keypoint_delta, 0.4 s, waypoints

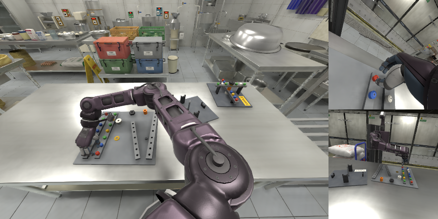R -307 470 229, -1 100 -5, -28 -5 -96, 22, tips 13 23 104, 20 57 105, 5 57 105, -8 34 55, -18 33 50. Base. Head -52 44. Camera 531, 0 70 72, 100 0 0

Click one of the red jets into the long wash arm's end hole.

R499505499502500505499499497t500498500i500501500m500501500r500500500l500500500 B500500500
